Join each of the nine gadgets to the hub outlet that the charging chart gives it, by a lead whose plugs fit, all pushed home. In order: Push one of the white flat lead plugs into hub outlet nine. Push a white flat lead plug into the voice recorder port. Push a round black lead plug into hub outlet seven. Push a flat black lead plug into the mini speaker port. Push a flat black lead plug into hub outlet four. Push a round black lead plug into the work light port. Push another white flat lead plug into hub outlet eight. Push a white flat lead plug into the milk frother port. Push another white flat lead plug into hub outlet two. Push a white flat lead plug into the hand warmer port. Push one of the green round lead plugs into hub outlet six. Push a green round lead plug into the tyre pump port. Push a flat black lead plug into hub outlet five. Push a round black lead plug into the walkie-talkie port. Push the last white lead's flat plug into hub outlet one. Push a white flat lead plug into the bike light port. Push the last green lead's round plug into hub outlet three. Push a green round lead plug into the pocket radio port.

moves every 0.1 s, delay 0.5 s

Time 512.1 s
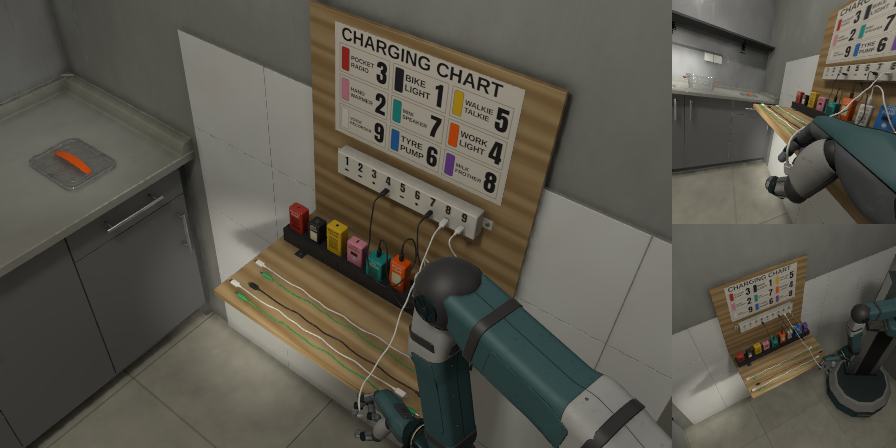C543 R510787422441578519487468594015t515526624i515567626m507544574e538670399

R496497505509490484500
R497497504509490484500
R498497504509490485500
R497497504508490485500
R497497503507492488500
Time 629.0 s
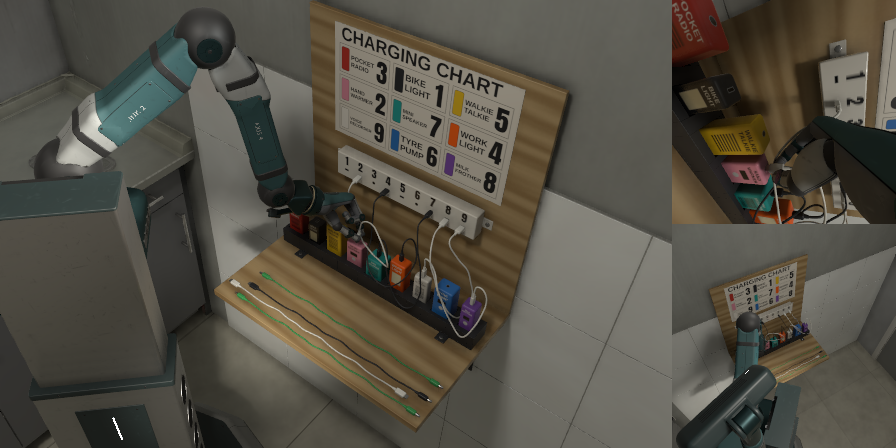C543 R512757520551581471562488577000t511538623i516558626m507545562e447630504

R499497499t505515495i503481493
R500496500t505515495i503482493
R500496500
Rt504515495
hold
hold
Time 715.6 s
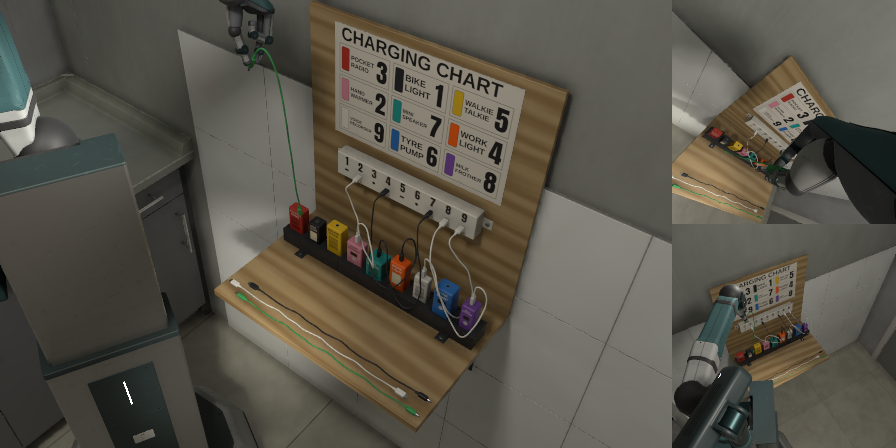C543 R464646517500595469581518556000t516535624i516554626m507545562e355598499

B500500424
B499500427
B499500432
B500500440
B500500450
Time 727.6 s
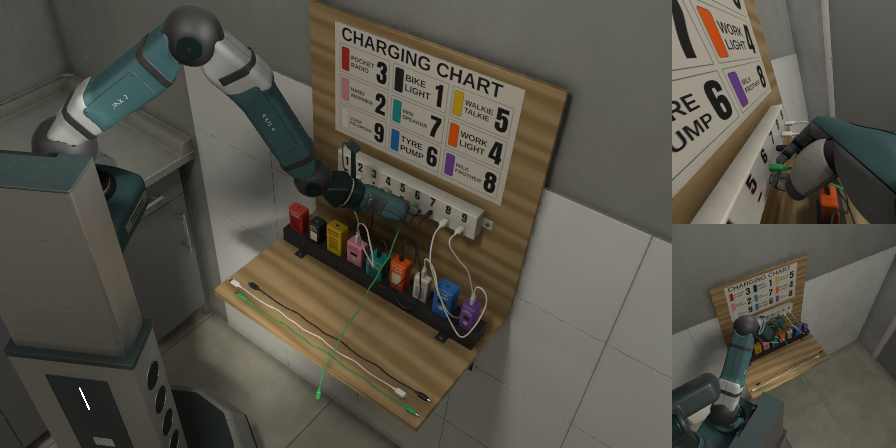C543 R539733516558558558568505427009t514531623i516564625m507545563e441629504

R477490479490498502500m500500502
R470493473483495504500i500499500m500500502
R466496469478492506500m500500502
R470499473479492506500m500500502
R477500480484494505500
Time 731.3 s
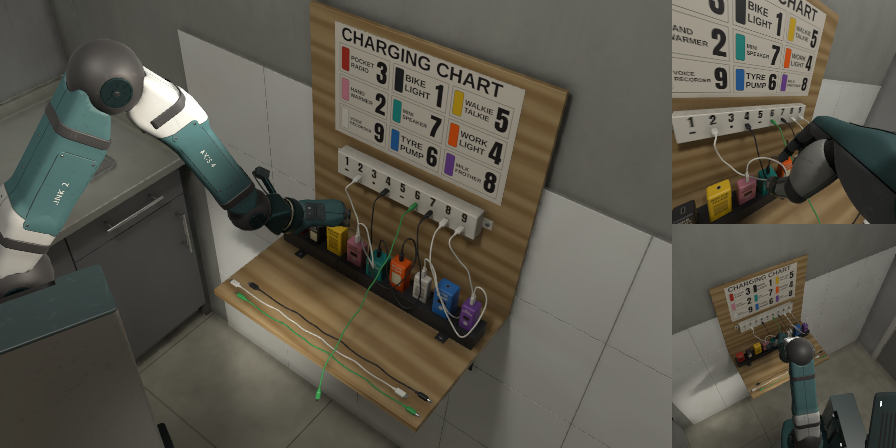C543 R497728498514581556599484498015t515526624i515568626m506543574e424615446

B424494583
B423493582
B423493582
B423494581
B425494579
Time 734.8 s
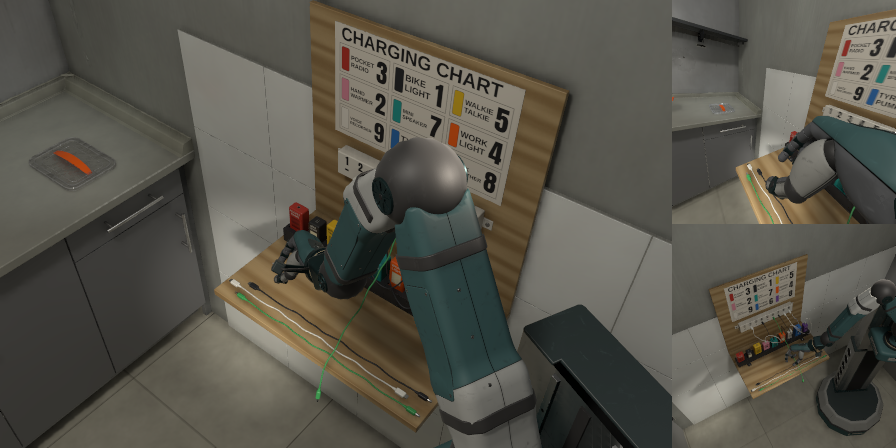C543 R474728466445581520511484598015t515526624i515568626m506543574e522615389

hold
R501508496501496495500
R502518492503492490500
R502530487505488485500
R503538484507484481500
R503541482507482478500
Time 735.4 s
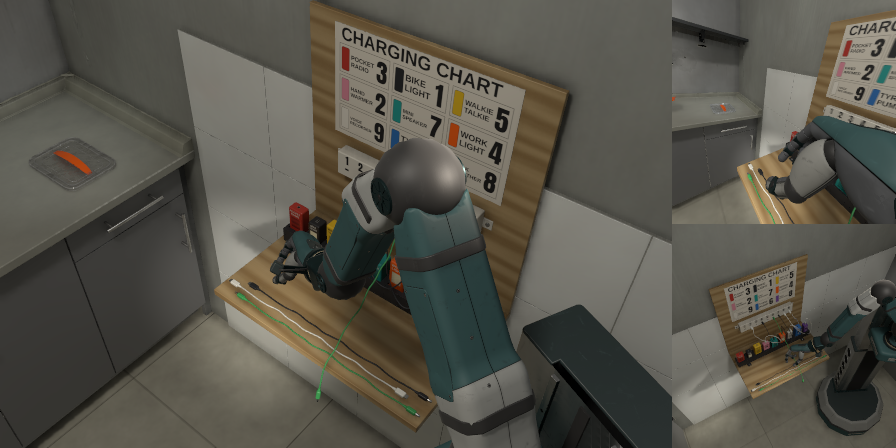C543 R473728466445581519511484598015t515526624i515568626m506543574e521615389

R503541481507481478500
R503542480507481479500
R503542480507480479500
R503542481507480479500
R503542481507479480500
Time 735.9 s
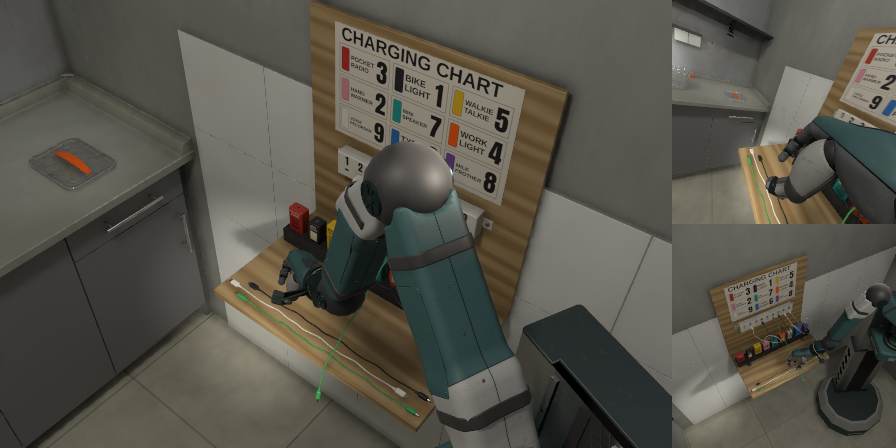C543 R475740461461590518490477597015t515526624i515568626m506543574e518619393

R503543480508479480500
R504541480507479481500
R503534483506482484500
R502524488504487489500
R501513494502493494500
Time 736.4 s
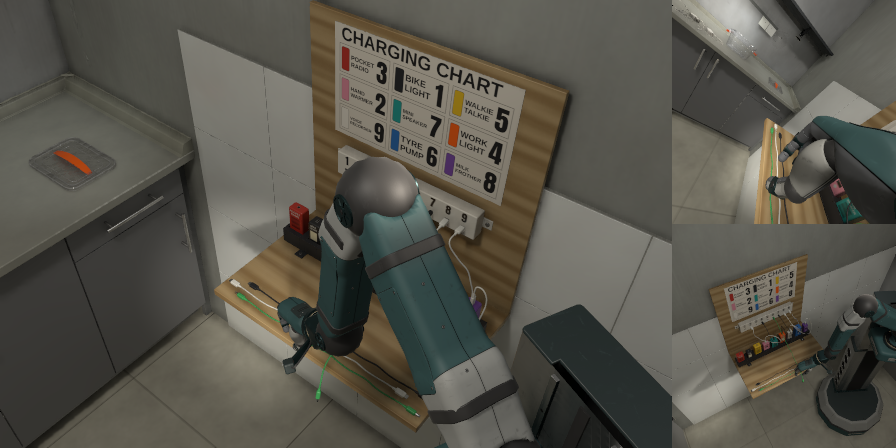C543 R478762451492597521447477582015t515526624i515568626m506543574e510631402

hold
R500500499500500500500
hold
hold
R502506499
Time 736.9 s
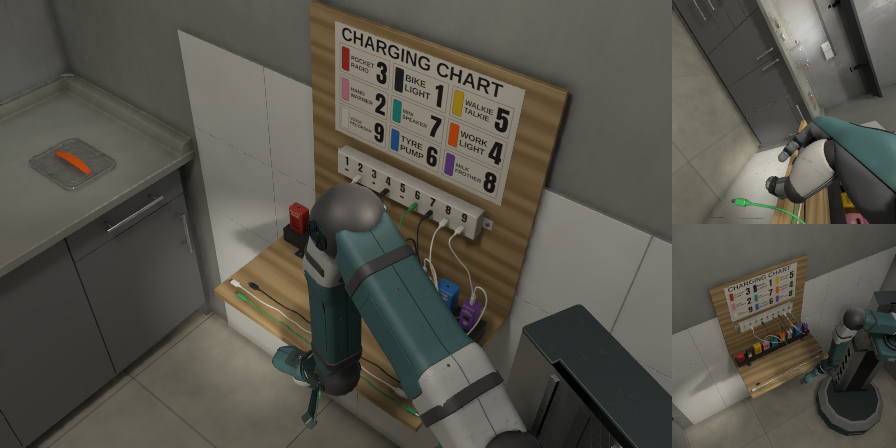C543 R481781443512593534418490557015t515526624i515568626m506543574e503646407

R504514499501499499500
R506522499502498498500
R507527498503498497500
R508529498503498497500
R508529499502498497500
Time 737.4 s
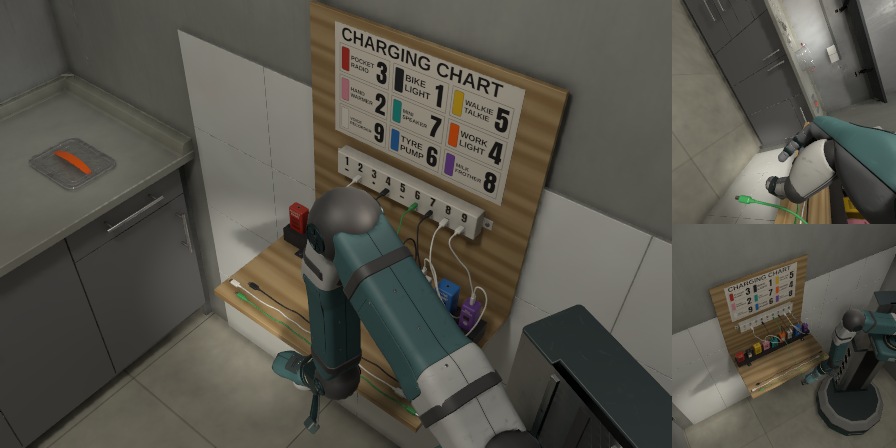C543 R481782442513593535417491555015t515526624i515568626m506543574e502646407

R509523503502499497500
R509515508502500498500
R509508512502500498500
R509505512502500497500
R509502508
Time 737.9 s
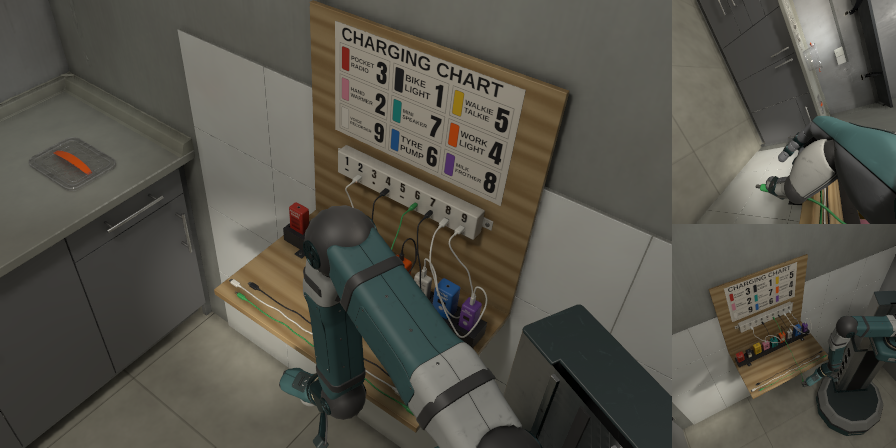C543 R485796442516591538415493552015t515526624i515568626m506543574e501658412

R509501503501501499500
R507501500
R505501499
R503500499500500499500
hold
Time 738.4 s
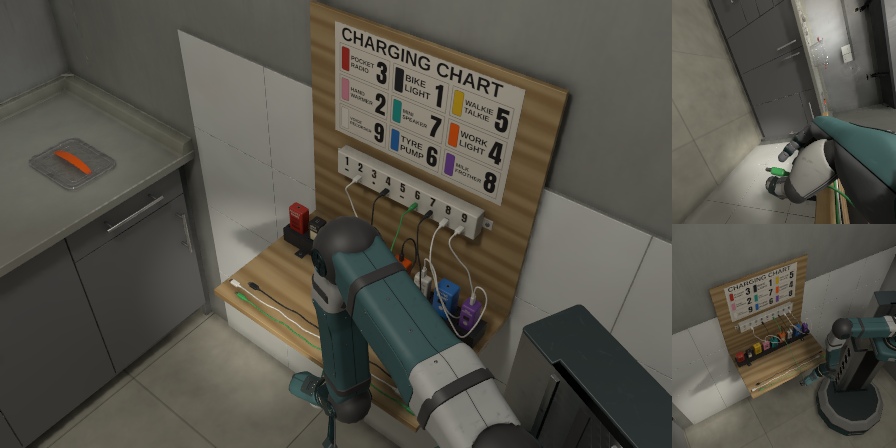C543 R489802446520589542414495551015t515526624i515568626m506543574e503666416

hold
hold
hold
hold
hold
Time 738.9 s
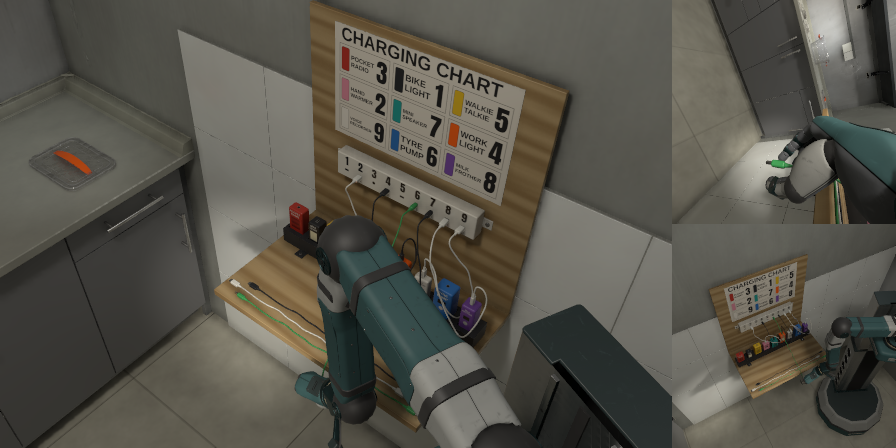C543 R492802446521588542415496552015t515526624i515568626m506543574e505667417

R498499501497503502500
R496498503494506503500
R496497505493507504500
R496497504493506503500
R498499502495504502500
R499500501
hold
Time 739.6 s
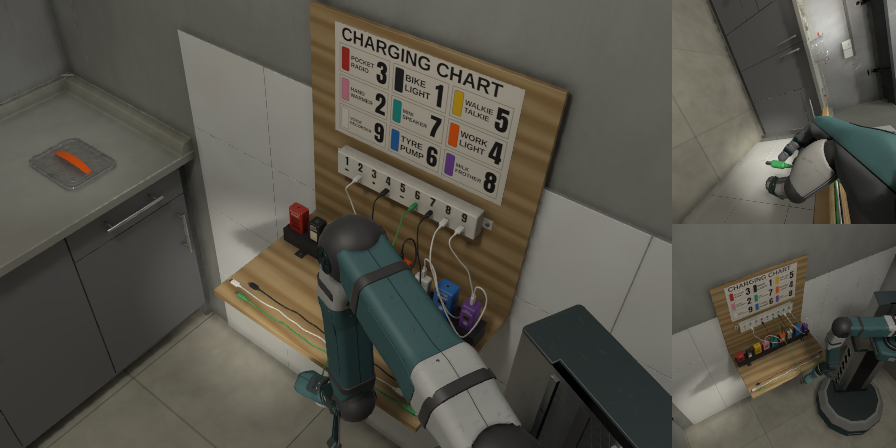C543 R492802447521590539416496555015t515526624i515568626m506543574e505666417

hold
Rt500503501i500494500
hold
Rt500504500i500494499
Rt500506500i500494500
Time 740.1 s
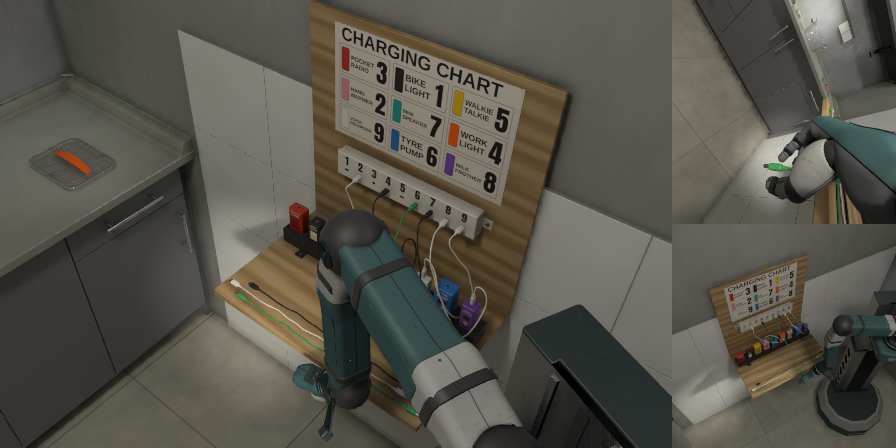C543 R490801448520593530421498561015t515526624i515568626m506543574e506663416

Ri500495500
Rt500505500i500495500
Rt500505500i501494500
Rt500502499i500498499
Rt501505498i501494498m500500499
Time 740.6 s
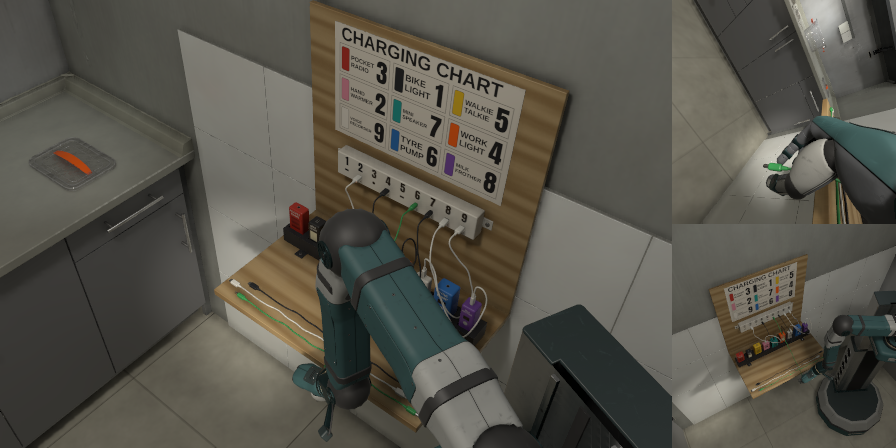C543 R490801448520593530421498561008t515529625i515561625m506543574e506663416

Rt501509497i502491496m500500497
Rt501511497i502490496
Rm500500497
Ri501490497m500500497
Rm500500497
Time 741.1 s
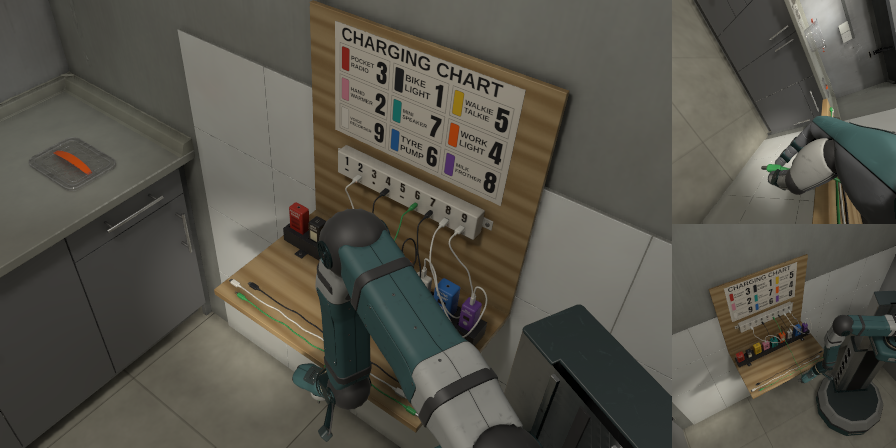C543 R490801448520593530421498561001t515534625i516557626m506543574e506663416

Rm500500497
hold
Rm500500497
hold
Rm500500497
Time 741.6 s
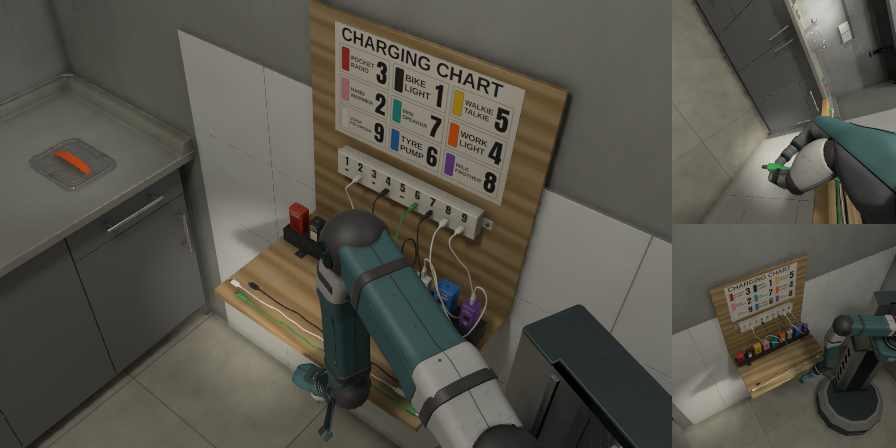C543 R490801448520593530421498561000t515536624i516556626m506543570e506663416

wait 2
R499495499m500501498
R498491498
R497486496500500501500
R497482495
R496476496
R497472496499500500500
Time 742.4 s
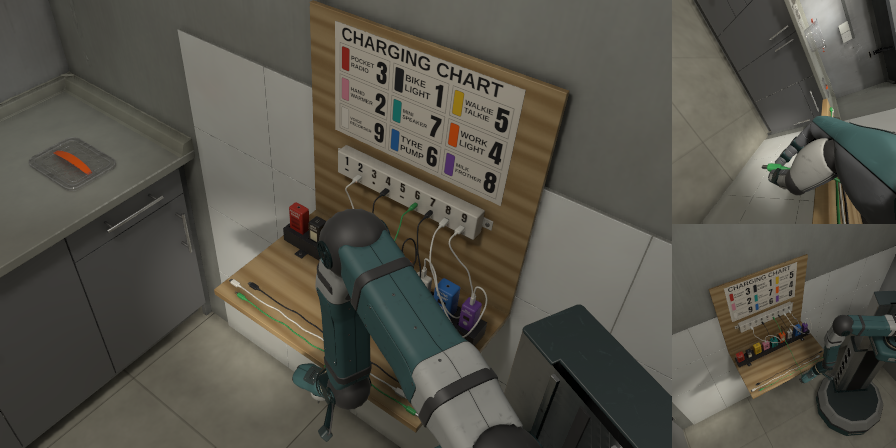C543 R490801448520593530421498561000t515536624i516556626m507544564e506663416

R498467497
R500463499500500500500
R504459502502500500500
R509457506503500499500
R515458511505500498500
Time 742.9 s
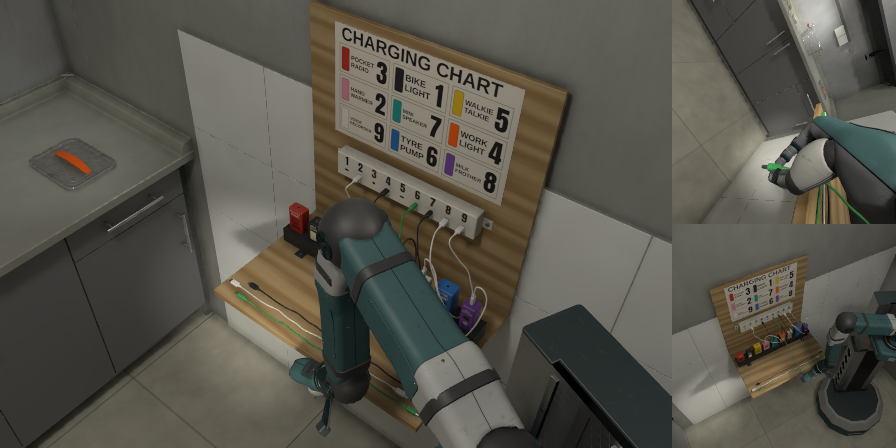C543 R489793446519594530420497561000t515536624i516556626m507545563e506655413

R520459514507501498500
R523459517509501498500
R524461517509501497500
R521468514507501497500
R516477510505501497500
